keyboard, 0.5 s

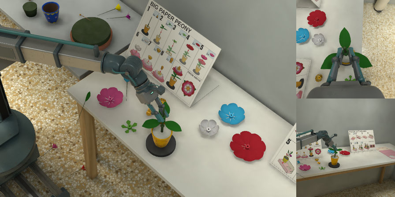R 97 1517 1111, 53 74 -42, -62 0 -78, 17. Base. Camera 1710, 2 79 62, 100 -3 0

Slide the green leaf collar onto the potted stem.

> f18 x4
